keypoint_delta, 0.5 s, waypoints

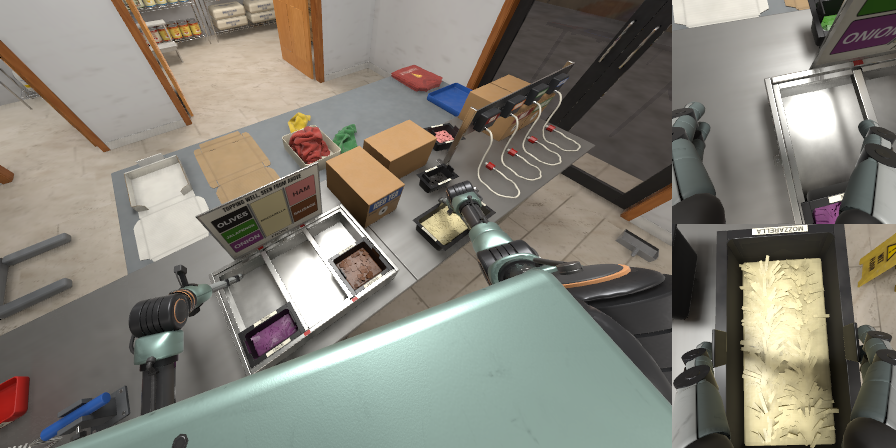R 498 747 549, 42 86 29, 56 0 -83, 126, tips 0 -84 140, 12 83 141, -12 86 139. L -375 651 214, -17 84 51, 95 -1 32, 126, tips 0 89 136, 12 -88 137, -12 -88 138. Base. Camera 1689, 0 83 55, 100 0 0

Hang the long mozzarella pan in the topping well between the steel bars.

R499491500498501500500500501t500525509i500479507m500478508 L500500501t500500500i500500500m500500500 B500500500
